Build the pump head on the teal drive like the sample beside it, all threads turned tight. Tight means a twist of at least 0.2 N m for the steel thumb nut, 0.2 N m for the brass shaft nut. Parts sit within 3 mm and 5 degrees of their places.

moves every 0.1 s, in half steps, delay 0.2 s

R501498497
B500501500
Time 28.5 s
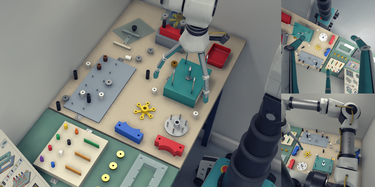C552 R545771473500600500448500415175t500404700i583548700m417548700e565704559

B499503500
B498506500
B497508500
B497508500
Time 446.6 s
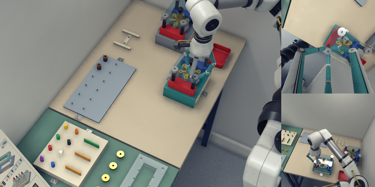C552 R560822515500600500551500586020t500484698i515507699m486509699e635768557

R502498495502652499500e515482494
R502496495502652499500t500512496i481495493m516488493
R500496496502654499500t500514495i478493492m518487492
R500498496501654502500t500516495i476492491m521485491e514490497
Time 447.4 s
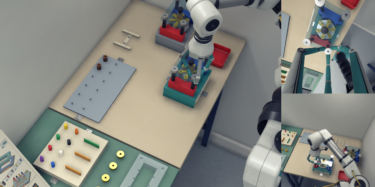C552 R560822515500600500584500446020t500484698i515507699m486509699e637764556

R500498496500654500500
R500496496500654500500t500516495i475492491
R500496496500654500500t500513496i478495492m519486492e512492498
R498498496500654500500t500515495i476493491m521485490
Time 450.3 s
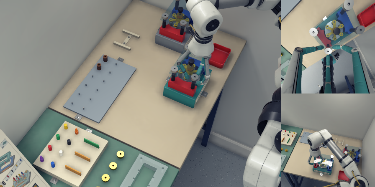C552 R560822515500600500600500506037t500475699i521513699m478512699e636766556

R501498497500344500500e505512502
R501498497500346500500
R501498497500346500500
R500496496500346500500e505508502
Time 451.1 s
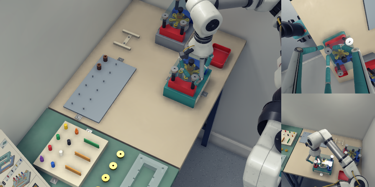C552 R560822515500600500478500598037t500475699i521513699m478512699e635768557

hold
hold
hold
hold
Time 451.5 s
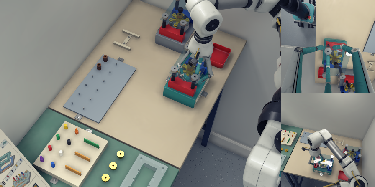C552 R560822515500600500437500578037t500475699i521513699m478512699e635769557

R501498497500506500500t500504500i497498500m504498500
R501498497500512500500
R501498497500522500500t500504500i497498500m504498500
R501496497500534500500t500504500i497498500m504498500e509494500
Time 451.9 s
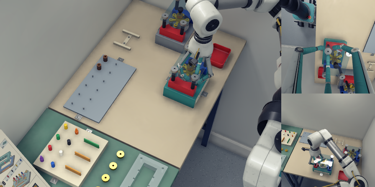C552 R560822515500600500437500577035t500476699i521512699m479512699e635769557

R501496497500570500500t500504500i497498500
R501496497500606500500t500501500
R501498497500632500500t500507498i491495497m509494497
R500498496500644500500t500510497i488493496m513491495e512496501
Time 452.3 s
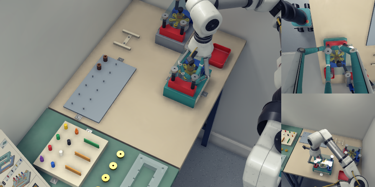C552 R560822515500600500459500591024t500482699i516509699m484510699e635769557

R500498496502650499500t500509497i489495496m511493496
R500498496502650499500t500510496i487494495m512492495
R500498496502650499500t500512496i485492494m515491494e511492499
R501498497501650502500
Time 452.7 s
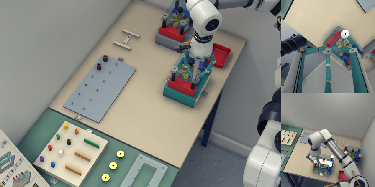C552 R561822515500600500537500593021t500483699i515508699m486509699e636768557

R501496497501652502500t500511497
R501498497501652502500
R499498498500652500500e510494497
R501498497500652500500
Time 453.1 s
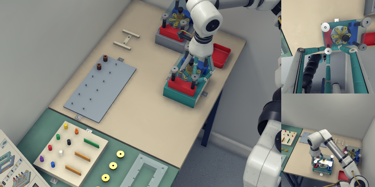C552 R561822514500600500590500544020t500483698i515508698m486508699e636766556

R501496497500652500500
R501498497500650500500
R501498497500650500500e510492497
R501498497500650500500
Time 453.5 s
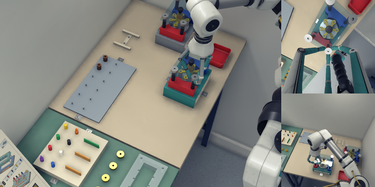C552 R560822515500600500588500452020t500483698i515508698m486508699e637765556

R501498497500652500500
R501498497500652500500
R501498497500652500500e507492496
R501498497500652500500
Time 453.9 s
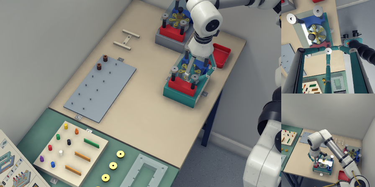C552 R560822515500600500533500406020t500483698i515508698m486508699e637764556

R503498496500650500500
R503498496500644500500
R503498496500604500500
R500498496500560500500
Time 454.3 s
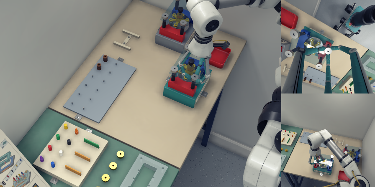C552 R560822515500600500451500413020t500483698i515508698m486508699e638762555

hold
Rt500513496i483491494m517489493
Ri481490493m518488493
hold
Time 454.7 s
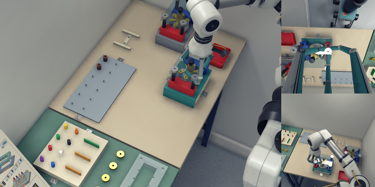C552 R560822515500600500417500444020t500483698i515508698m486508699e638762555

R501496497500496500500t500507498i491495497m509495497
R503496496500490500500t500501500i501500500m500501500
R503498496500482500500t500499500m499501500
R500498496500474500500t500498500i501500500m499501500e509500500
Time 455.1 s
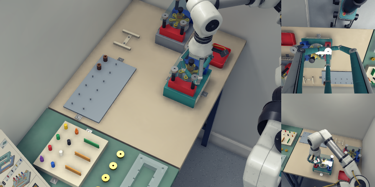C552 R560822515500600500418500443021t500483699i515508699m485508699e638762555

R500498496500450500500t500498500i502501500m499501500
R500498496500414500500t500497500i503501500m499502500
R501498497500382500500
R501498497500364500500t500498500i502501500m498502500e504508500
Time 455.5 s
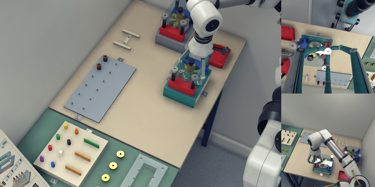C552 R560822515500600500426500432025t500481699i516509699m483509699e638762555

R501498497500356500500t500498500m497501500
R501496497500354500500i501501500
R501496497500352500500
R501498497500352500500t500499501i501501501e503510501
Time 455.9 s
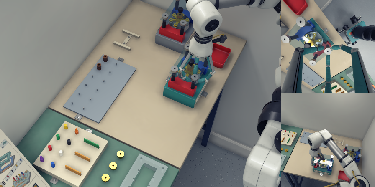C552 R560822515500600500497500400032t500477699i519511699m480511699e637763556

R501498497501352502500
R501498497501352502500
R501498497501352502500
R501498497500352500500e503512501
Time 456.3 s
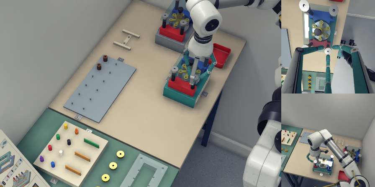C552 R560822515500600500572500430034t500476700i521512700m480511699e637764556

R501498497502352499500
R500496496500352500500
R500498496500352500500e508508502
R501498497500352500500
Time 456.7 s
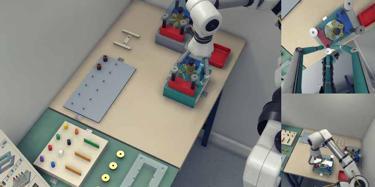C552 R560822515500600500600500506034t500476700i521512700m480511699e636766556

R501498497500354500500
R501498497500354500500
R501498497500352500500e510508502
R501498497500352500500
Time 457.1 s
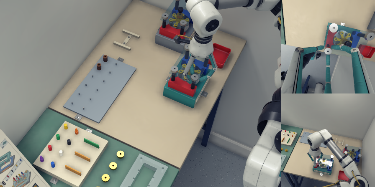C552 R560822515500600500571500570034t500476700i521512700m480511699e636767556

R500496496500352500500
R500498496500352500500
R500498496500378500500
R501498497500422500500
